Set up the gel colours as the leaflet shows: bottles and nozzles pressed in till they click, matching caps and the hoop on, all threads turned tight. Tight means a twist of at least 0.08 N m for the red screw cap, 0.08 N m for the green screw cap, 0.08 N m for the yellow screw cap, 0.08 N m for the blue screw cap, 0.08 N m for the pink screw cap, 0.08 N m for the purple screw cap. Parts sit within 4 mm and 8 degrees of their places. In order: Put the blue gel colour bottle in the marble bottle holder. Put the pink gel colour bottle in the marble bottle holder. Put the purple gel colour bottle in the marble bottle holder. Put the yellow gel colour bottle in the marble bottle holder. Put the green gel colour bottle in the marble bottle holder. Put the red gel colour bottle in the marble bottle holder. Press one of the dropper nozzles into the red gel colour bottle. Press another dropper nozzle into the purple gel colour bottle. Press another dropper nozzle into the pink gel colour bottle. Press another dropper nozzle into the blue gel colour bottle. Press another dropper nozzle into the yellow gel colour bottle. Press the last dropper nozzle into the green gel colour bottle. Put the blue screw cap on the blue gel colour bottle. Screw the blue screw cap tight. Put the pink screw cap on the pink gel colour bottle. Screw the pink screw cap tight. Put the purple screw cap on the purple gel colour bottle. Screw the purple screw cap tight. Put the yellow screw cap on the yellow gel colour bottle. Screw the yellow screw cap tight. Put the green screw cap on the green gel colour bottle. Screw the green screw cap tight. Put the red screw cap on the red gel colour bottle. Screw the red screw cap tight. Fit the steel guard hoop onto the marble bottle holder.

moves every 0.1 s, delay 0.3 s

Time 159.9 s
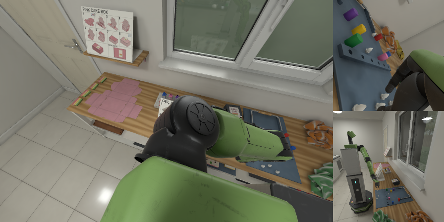C556 R642689283545585472585469542014t515526624i515567625m506543574r490540566e580586274 E428556

R503511499501498517500
R503511500501498516500
R502511500501499512500
R501513500501499508500
R499514500
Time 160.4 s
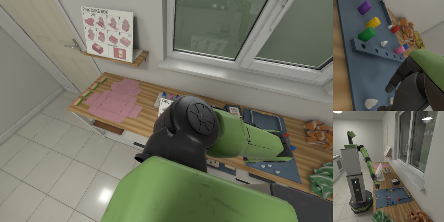C556 R643696283521594474590492543014t515526624i515567625m506543574r490540566e579588274 E428556

R499511501500500501500
R499506501
hold
hold
Rt500504500i500496500
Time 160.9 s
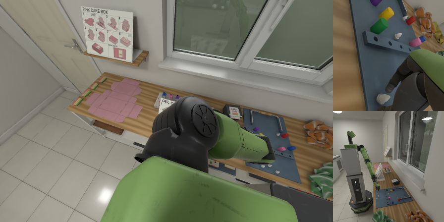C556 R643702283512596475590500544014t515526624i515567625m506543574r490540566e573597275 E428556

Rt500505500
Rt500505500i500495500
Rt500504500i500495500
Rt500504500i500495500
Rt500504500i501495500
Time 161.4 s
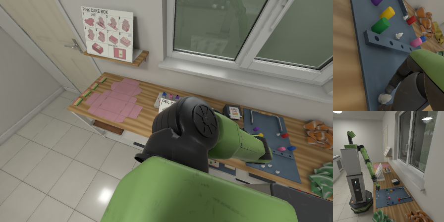C556 R643702283512596475590500544008t515530624i515564625m506543574r490540566e573597275 E428556

Rt500504500i501495500
Rt500502499i500497499
Rt501506498i501494498m500500498r500500499
Rt501507497i501494497m500500497r500500497
Rt501508498i501493498m500500497
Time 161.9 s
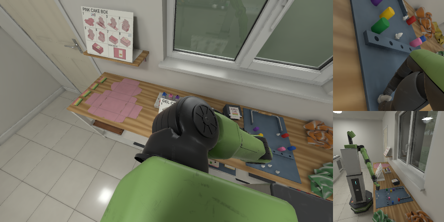C556 R643702283512596475590500544002t515534625i516559626m506543574r490540566e573597275 E428556

Rm500500497r500500497
Rt500508498i501493498m500500497r500500497
Ri501492498m500500497
Rt501509497i502491497m500500497r500500497
R500499499
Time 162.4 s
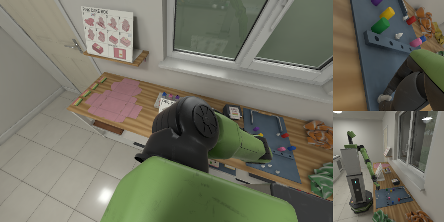C556 R643702283512596475590500544001t515535624i516558625m506544570r490540562e573597275 E428556

R500495500t501508498i501492497m500500497r500501498
R501489500500500499500i501493498m500500497r500501498
R502485502500500495500t501507498i500494498
R503483505500500491500t501507498m500501499r500501499
R510477520500497485500t501506498r500501500
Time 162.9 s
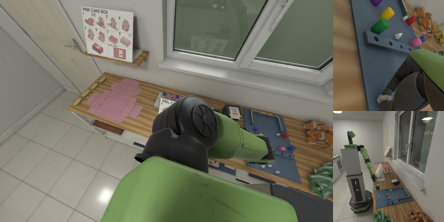C556 R643700283513596475590500544001t515535624i516557625m506544566r490541558e576593274 E428556

R519471536500494482500i501494498
R523470547500493482500m500500501r500500501
R522470551500492484500
R519470554501492486500t501506499
R516470555501492487500
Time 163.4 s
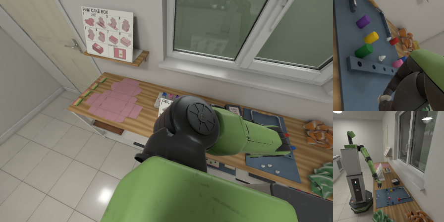C556 R651687296538590476584478550001t515535624i516558625m506545565r490542557e580585280 E428556

R512470556502493487500
R508470557502493487500
R503469559502493487500
R499470558502493488500
R495470558502493489500
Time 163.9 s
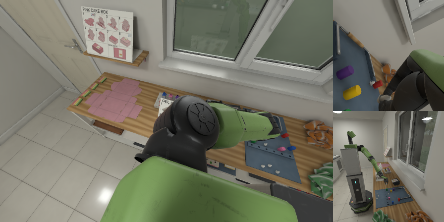C556 R660672324561578485569458559001t515535625i516558625m506545566r490542558e578585293 E428556

R491470557503494489500
R487471557503494489500
R482472558503495490500
R479473556504495490500
R474474555504496491500
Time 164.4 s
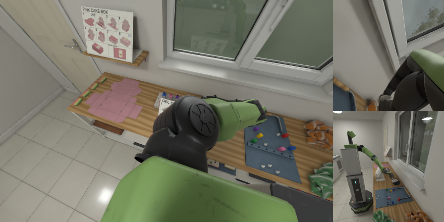C556 R658656354576565495552444564001t515535625i516558625m506545566r490542558e573584307 E428556

R470476553504496492500
R466478552504497493500
R462480549504498494500
R457483547503498496500
R453487544503499497500
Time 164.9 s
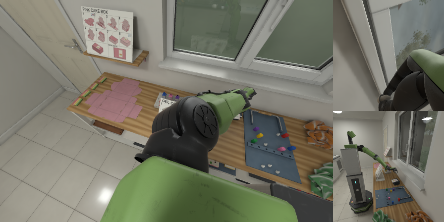C556 R645643383585552504538433564001t515535625i516558625m506545566r490542558e564585320 E428556

R453490538
R469494523502500500500
R488498508
hold
R501500499
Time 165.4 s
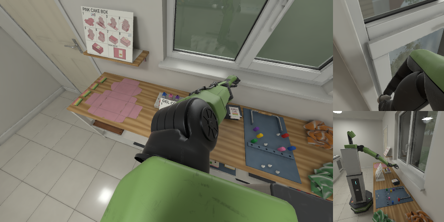C556 R625637404587548508534428561001t515535625i516558625m506545566r490542558e553585331 E428556

R496500502
R476502513499500501500
R455504523499500503500
R442508525499501505500
R440513521498501507500
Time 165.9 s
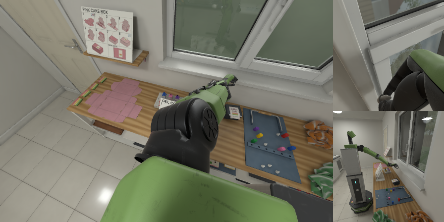C556 R621637406587549508535429561001t515535625i516558625m506545566r490542558e551585332 E428556

R440518515497501509500
R441521511496500510500
R440524508495500511500
R441525505494499511500
R440526502493498511500
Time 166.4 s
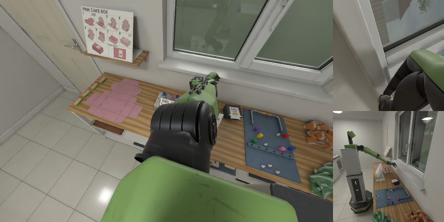C556 R590645417580560505544437563001t515535625i516558625m506545566r490542558e540587338 E428556

R440525500493498511500
R440524499494497512500
R440523497494497512500
R439521495494496511500
R439519495494496511500
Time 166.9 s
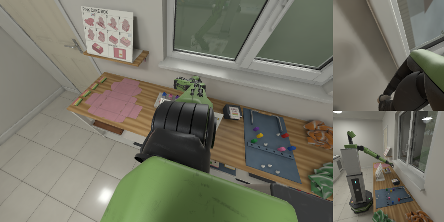C556 R559658418566575499553454571001t515535625i516558625m506545566r490542558e529593339 E428556

R439518493494495511500
R438517493494495511500
R437514491494495511500
R436512490494494511500
R437510489495494511500
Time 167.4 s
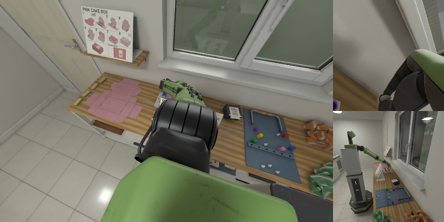C556 R527669415550586495555473579001t515535625i516558625m506545566r490542558e519598338 E428556

R439509489495493511500
R446509489495493509500
R456509491496494508500
R473511494497495506500
R488514498498495504500
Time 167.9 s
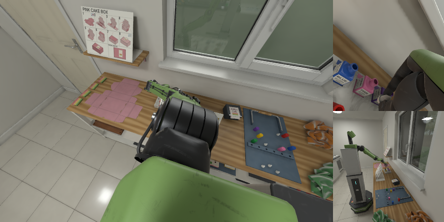C556 R495674410534594492549490587001t515535625i516558625m506545566r490542558e507603336 E428556

R498510500i500495499r500500501
R500504500
hold
Ri501495498m500500501
Rt501504499
